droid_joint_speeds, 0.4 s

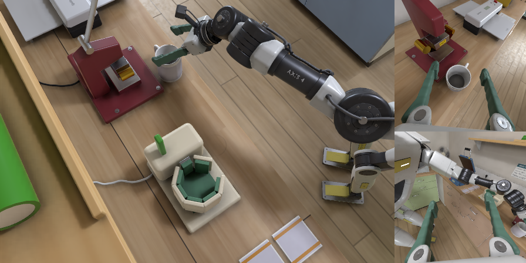R joints 86 52 -27 123 -60 36 -116, 446 -119 400, -10 95 -29, 95 18 26, 124. L joints 96 2 -50 45 -31 -44 -115, 925 57 140, 75 -16 -64, -21 -98 0, 110. Torso joints 447. Camera 715 630 869, 9 -40 -91, -98 -19 -1

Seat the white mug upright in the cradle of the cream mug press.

[0.00, 0.00, 0.00, 0.00, 0.00, 0.00, 0.00, 0.00, -0.01, -0.07, -0.09, -0.22, 0.15, 0.17, -0.08, 0.19, 0.000]
